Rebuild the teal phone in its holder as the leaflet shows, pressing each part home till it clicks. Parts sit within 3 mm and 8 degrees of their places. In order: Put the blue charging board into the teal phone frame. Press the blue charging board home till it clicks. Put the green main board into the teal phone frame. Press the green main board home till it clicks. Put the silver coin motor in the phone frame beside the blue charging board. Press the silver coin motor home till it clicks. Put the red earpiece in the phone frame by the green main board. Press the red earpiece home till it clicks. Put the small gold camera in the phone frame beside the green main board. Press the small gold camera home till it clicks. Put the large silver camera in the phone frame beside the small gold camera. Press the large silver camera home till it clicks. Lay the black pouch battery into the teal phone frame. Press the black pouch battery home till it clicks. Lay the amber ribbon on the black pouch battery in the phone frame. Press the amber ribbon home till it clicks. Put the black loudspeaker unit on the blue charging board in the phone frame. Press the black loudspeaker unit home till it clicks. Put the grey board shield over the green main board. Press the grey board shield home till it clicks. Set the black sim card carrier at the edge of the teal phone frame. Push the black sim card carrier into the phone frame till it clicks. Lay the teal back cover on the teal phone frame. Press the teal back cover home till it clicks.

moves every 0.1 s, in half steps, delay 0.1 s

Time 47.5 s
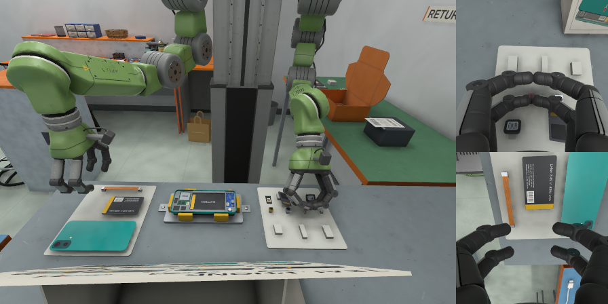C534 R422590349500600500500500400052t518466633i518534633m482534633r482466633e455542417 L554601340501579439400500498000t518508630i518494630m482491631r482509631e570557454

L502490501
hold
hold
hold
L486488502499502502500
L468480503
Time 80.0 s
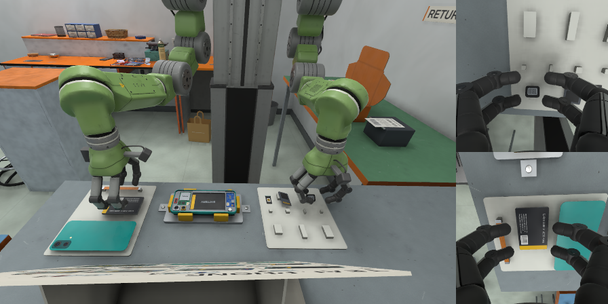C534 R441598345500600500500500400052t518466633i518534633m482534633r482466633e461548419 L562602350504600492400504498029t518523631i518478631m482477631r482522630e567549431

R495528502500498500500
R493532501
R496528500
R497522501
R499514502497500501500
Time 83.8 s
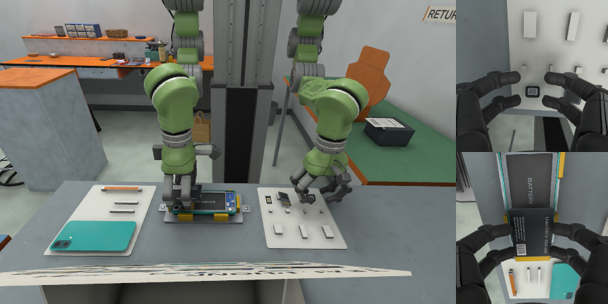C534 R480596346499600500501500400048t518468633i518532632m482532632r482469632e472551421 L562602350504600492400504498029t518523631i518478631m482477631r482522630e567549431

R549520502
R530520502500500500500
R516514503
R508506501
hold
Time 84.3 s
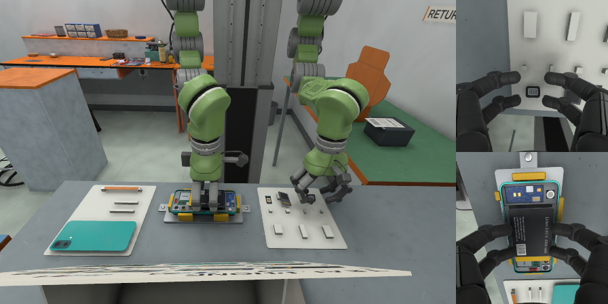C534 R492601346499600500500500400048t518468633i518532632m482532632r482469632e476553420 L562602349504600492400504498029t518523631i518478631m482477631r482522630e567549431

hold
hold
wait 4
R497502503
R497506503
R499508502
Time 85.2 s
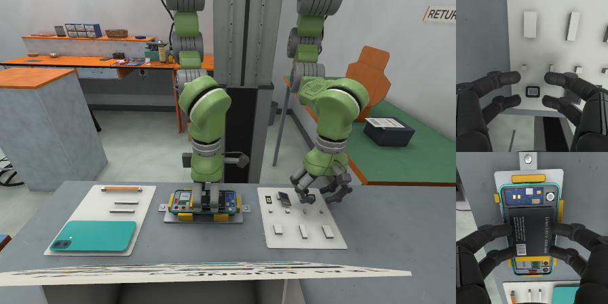C534 R492601346500600500500500400048t518468633i518532632m482532632r482469632e476554420 L562602350504600492400504498029t518523631i518478631m482477631r482522630e567549431

R501506503
R501504503
R498504504500498500500t500506498i500489497m500490497r500510497
Rt500502499i500496499m500496499r500503499
R499502502t500499501i500500501m500500501r500500501
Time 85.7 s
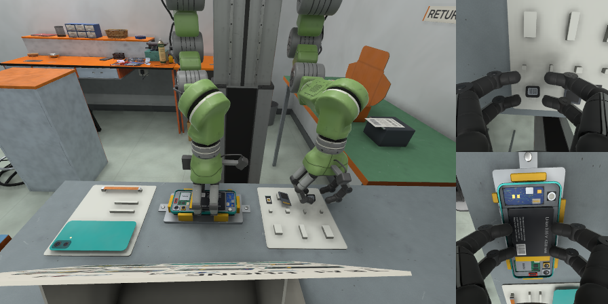C534 R492603346500600499501499400048t518468633i518532632m482532632r482469632e476554420 L562602350504600492400504498029t518523631i518478631m482477631r482522630e567549431

R500492500i500501502m500502502r500499502
R499484502t500501499i500499499m500499499r500501499
R501484503t500505497i500493497m500493497r500507497
Rt500509496i500488495m500488495r500512495
R499496502t500503499i500499499m500499499r500501499
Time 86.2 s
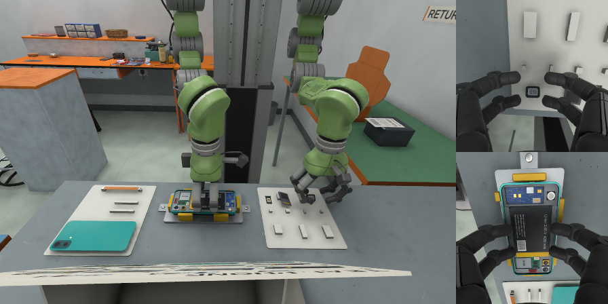C534 R492601346500600500501500400045t518469632i518530632m482530632r482470632e476554420 L562602349504600492400504498029t518523631i518478631m482477631r482522630e567549431

Rt500503500i500499500m500499500r500501500
Rt500503500i500497500m500497500r500503500
Rt500501501i500499501m500499501r500501501
Rt500501499i500497499m500497499r500503499
R501506503t500500501i500501501m500501501r500499501
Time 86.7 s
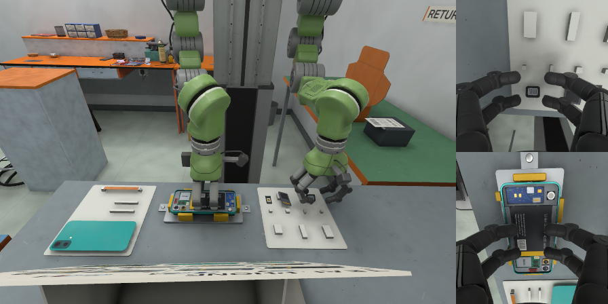C534 R492600346500600500501500400032t518475631i518523630m482524630r482477630e476553420 L562602349504600492400504498029t518523631i518478631m482477631r482522630e567549431

R501514503
R499516502
R499514502i500501500r500499500
R499512502
R498516504t500500499
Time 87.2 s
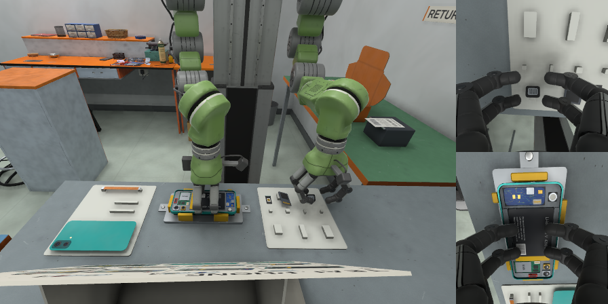C534 R492603346500600500501500400032t518476631i518524631m482524631r482476631e476555420 L562602350504600492400504498029t518523631i518478631m482477631r482522630e567549431

R498520504m500501500
R499526502
R499532502t500500501i500501501m500501501
R498536504t500501502i500502502r500500502
R498538504t500501503m500502503
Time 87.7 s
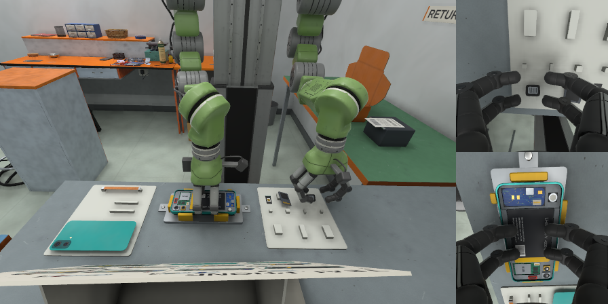C534 R492604346500600499501499400033t518475629i518523629m482524629r482475628e476555420 L562602350504600492400504498029t518523631i518478631m482477631r482522630e567549431

R498540504i500502503r500500504
Rt500501504
Ri500503504m500502504r500500505
hold
Rt500500505m500503504r500499505
R498538504i500504504m500503504r500499505
R498524504t500500505r500498506
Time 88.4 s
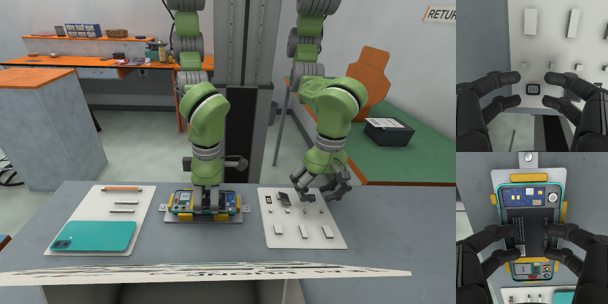C534 R492604346500600498501498400031t518476629i518523630m482524629r482477629e476556420 L562602351504600492400504498029t518523631i518478631m482477631r482522630e567549431

R497506503t500499505i500504504m500504504
R497494501t500498504r500496505
R495484502t500501501i500498501m500498501r500502502
R483472508t500506498i500493498m500492498r500507498
R468462512t500506497i500492498
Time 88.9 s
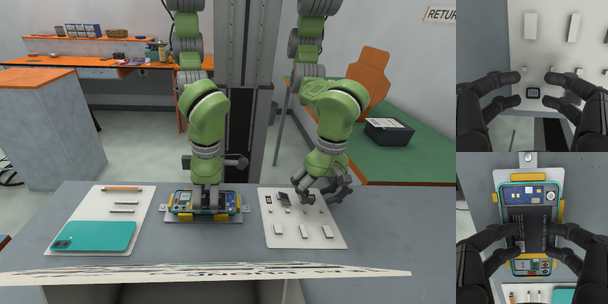C534 R492601346500600500501500400031t518477633i518525633m482525633r482477634e476554420 L562603349504600492400504498029t518523631i518478631m482477631r482522630e567549431

R446470518t500504498i500493498m500493498r500505497
R425484521
R412496522
R410500521t500498499i500497499m500497499r500503499
R412500522t500502498i500492497m500492497r500507497
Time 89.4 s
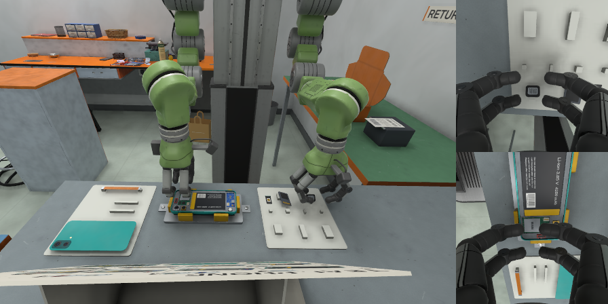C534 R473596351500600499501499400018t518483631i518517631m482516631r482484631e471552425 L562602350504600492400504498029t518523631i518478631m482477631r482522630e567549431

R412500522t500500499i500499500m500499500r500501500
R411500524t500502501i500502501m500502501r500498501e484490512 Le500502500
R411500524
R413500523
R414502521
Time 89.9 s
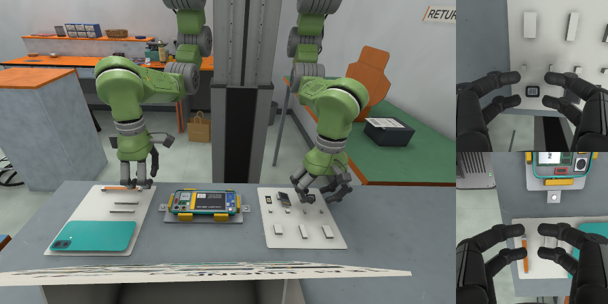C534 R449596357501600499501499400015t518484631i518515631m482515630r482485630e466551430 L562602350504600492400504498029t518523631i518478631m482477631r482522630e567549431

R427508518
R445514515
R467514510 L501500503
R482510505
R492504503
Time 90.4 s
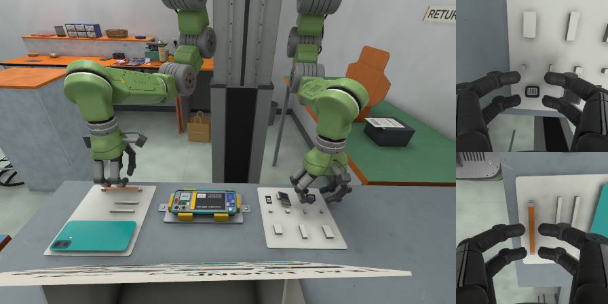C534 R433599360500600500501500400015t518484631i518516631m482516631r482485630e462552430 L561602350504600492400504498029t518523631i518478631m482477631r482522630e567549431

hold
R501500503500502500500
hold
R501500503500500500500
R499508502
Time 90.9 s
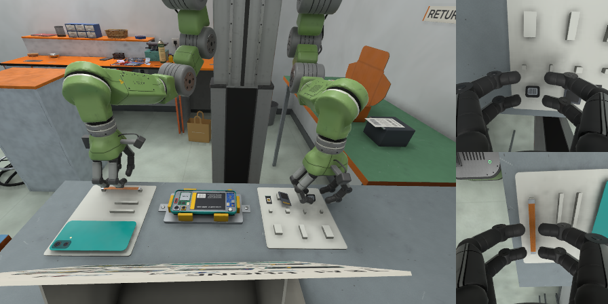C534 R432600360500600500500500400015t518484631i518516631m482516631r482485630e462552430 L562602350504600492400504498029t518523631i518478631m482477631r482522630e567549431

R499518502
R497526501
R496530500
R496526500500498500500
R499520502
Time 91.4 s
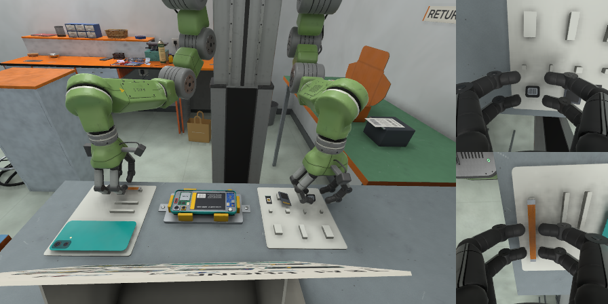C534 R431606360500600500501500400015t518484631i518516631m482516631r482485630e462554430 L562602350504600492400504498029t518523631i518478631m482477631r482522630e567549431

R501514503
R501506503
R499502502
hold
hold
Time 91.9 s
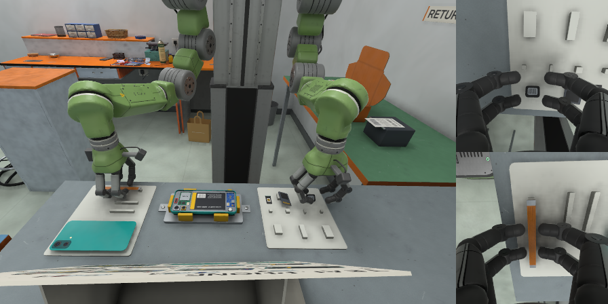C534 R431609360500600500501500400015t518484631i518516631m482516631r482485630e462556430 L562602350504600492400504498029t518523631i518478631m482477631r482522630e567549431

Rt500503500i500497500m500497500r500503500
Rt500505500i500495500m500495500r500505500
Rt500505500i500495500m500495500r500505500
Rt500504500i500495500m500495500r500505500
Rt500503500i500495500m500495500r500505500
Rt500500499i500498499m500498499r500502499
Rt500501497i500495496m500495496r500505496
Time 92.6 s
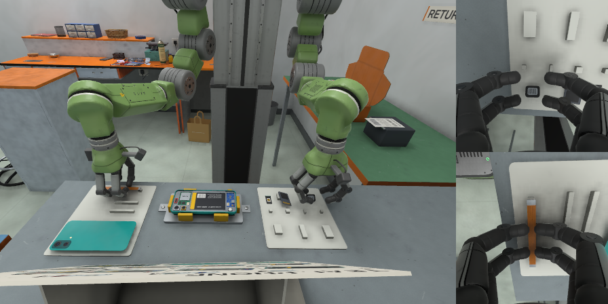C534 R431608360500600500501500400005t518490631i518511631m482511631r482489631e462556430 L562602350504600492400504498029t518523631i518478631m482477631r482522630e567549431

hold
Rt500503499i500495498m500495498r500505498
R501496503i500496499m500496499
R501488503
R502482501t500502499i500496498
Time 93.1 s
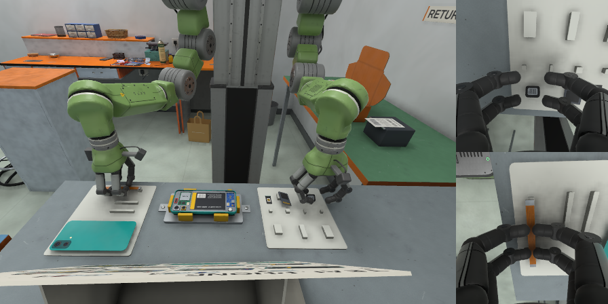C534 R431608360500600500501500400002t518491630i518508630m482509630r482491630e462556430 L562602350504600492400504498029t518523631i518478631m482477631r482522630e567549431

R502478501t500503499i500495498m500495498r500505498
R501474503
R501476503
R500486500
hold
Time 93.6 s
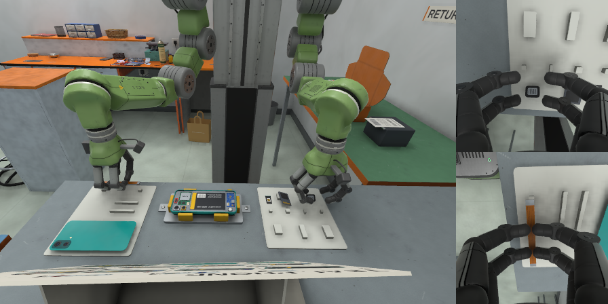C534 R431603360500600500501500400001t518491630i518508631m482509631r482492631e462554430 L562602350504600492400504498029t518523631i518478631m482477631r482522630e567549431

hold
R509484500
R521470498
R541468492
R560476487
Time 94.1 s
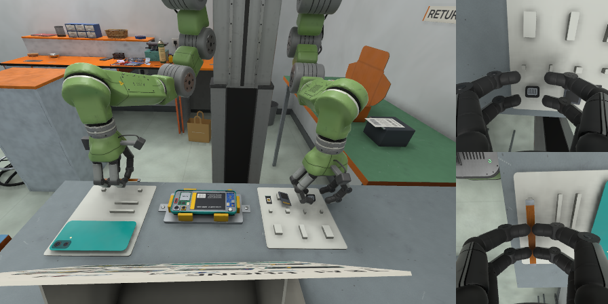C534 R433599359500600500501500400001t518491630i518508631m482509631r482492631e462552429 L561602350504600492400504498029t518523631i518478631m482477631r482522630e567549431

R576486481500502500500e516492498 Le501502498
R586496479e518498495
R590500479e517504492
R590498479e516504488
R588498478e518504484 Le500494500
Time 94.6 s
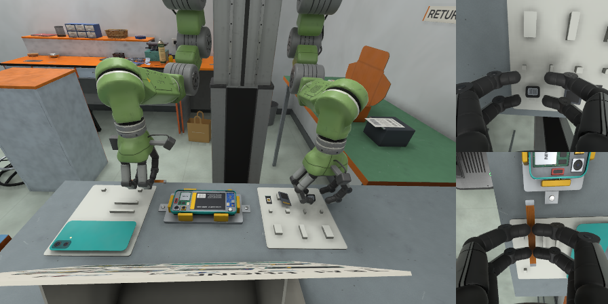C534 R454596354500600500500500400001t518491630i518508631m482509631r482492631e467551428 L562603350504600492400504498029t518523631i518478631m482477631r482522630e567550431

R588500478e518502479
R590498479498502499500
R590500481
R583506480
R572514481
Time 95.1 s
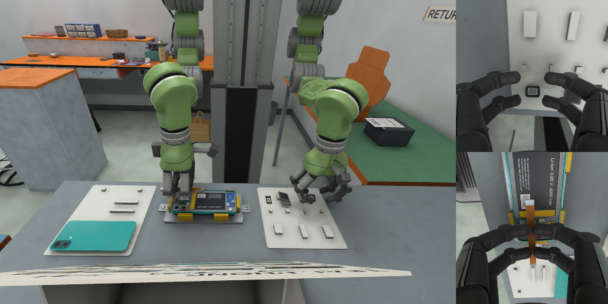C534 R479596348499600500499500400001t518491630i518508631m482509631r482492631e472552423 L562602350504600492400504498029t518523631i518478631m482477631r482522630e567549431

R551522488
R534528493
R519522497
R509512500
hold
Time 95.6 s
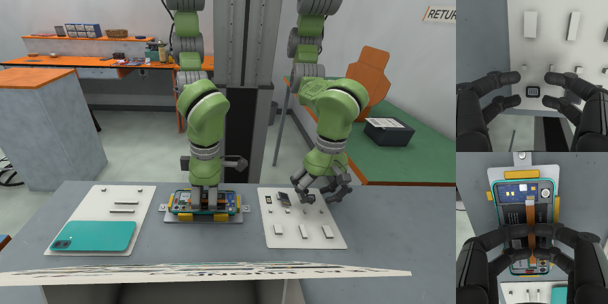C534 R492602344499600500499500400001t518491630i518508631m482509631r482492631e476555418 L562602350504600492400504498029t518523631i518478631m482477631r482522630e567549431

hold
hold
R499502502500502500500
R499506502
hold
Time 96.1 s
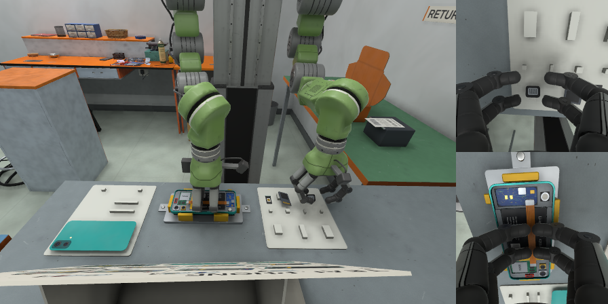C534 R492603344500600500498500400001t518491630i518508631m482509631r482492631e476555418 L562602350504600492400504498029t518523631i518478631m482477631r482522630e567549431

R499504502i500495497m500494497r500506497
Rt500500499i500498498m500498498r500502498
Rt500495500i500505500m500504500r500496500
Rt500492500i500509500m500509500r500491500
Rt500491502i500511501m500510501r500490501
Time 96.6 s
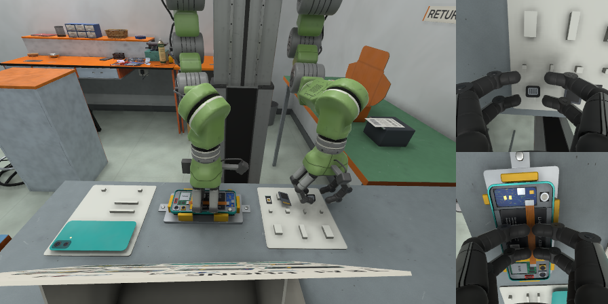C534 R492604344500600500498500400005t518489630i518510630m482510630r482490630e476555418 L562602350504600492400504498029t518523631i518478631m482477631r482522630e567549431

Rt500493501i500509501m500509501r500491501
Rt500495501i500507501m500507501r500493501
R500502504t500496501
R500500504
R498494504
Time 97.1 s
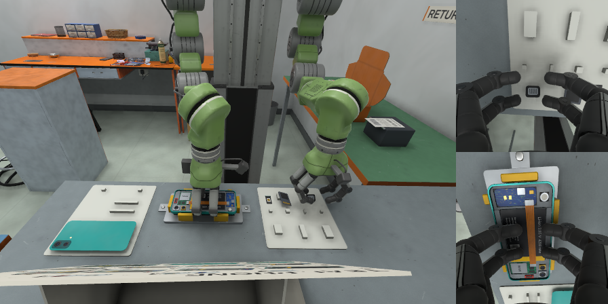C534 R492604344500600500498500400024t518480630i518520630m482520630r482480630e476555418 L562602350504600492400504498029t518523631i518478631m482477631r482522630e567549431

R499486502t500500501i500502500m500502500r500498500
R499486502t500501500i500501500m500501500r500499500
R501490503t500500499i500499500m500499500r500501500
Ri500499500m500499500r500501500
Rt500499500
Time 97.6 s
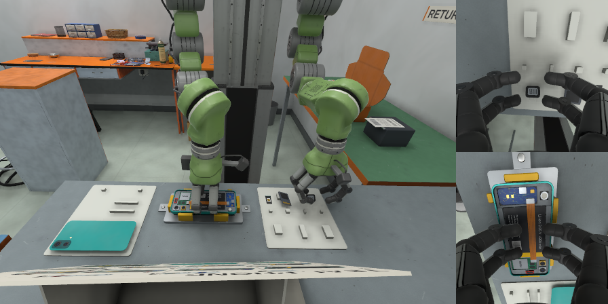C534 R492601344500600500499500400026t518480630i518521631m482521631r482479631e476555418 L562602350504600492400504498029t518523631i518478631m482477631r482522630e567549431

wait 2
R499500497498500499500
R500500491494498499500
R500500485489498500500
R501500483487498499500
R500500485489496500500
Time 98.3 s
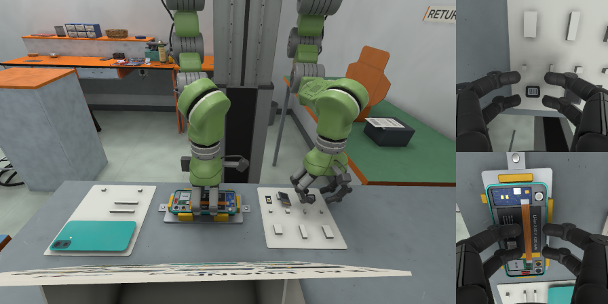C534 R492602341500600494500494400026t518479631i518521631m482521631r482479631e476556419 L562602350504600492400504498029t518523631i518478631m482477631r482522630e567549431

R500500491493498501500
R500504496
R500510500
R499512502
R498512504
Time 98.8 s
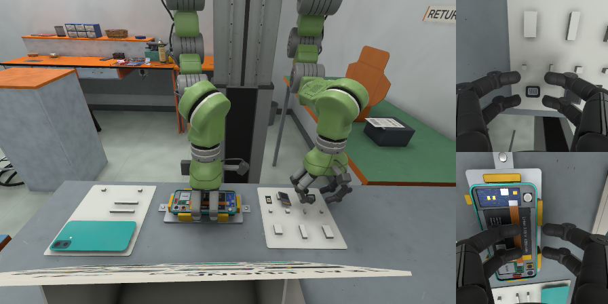C534 R492603339500600490501490400026t518479630i518521631m482521631r482479630e476557419 L562602350504600492400504498029t518523631i518478631m482477631r482522630e567549431

R499518502
R499522502
R499528502t500499502r500499502
R500532500t500498503
R498534499i500499500m500499500
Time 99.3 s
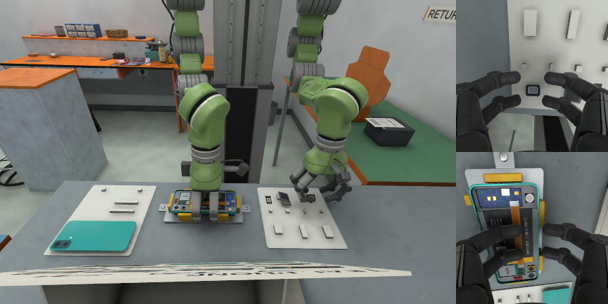C534 R492604339500599490501490401024t518481628i518521631m482521631r482480627e476557419 L562602350504600492400504498029t518523631i518478631m482477631r482522630e567549431

R498534499t500500502i500496498m500496498r500501502
Ri500494498m500494498r500502502
Rt500500503
Rr500502503
Rt500499504i500500501m500500501r500500504
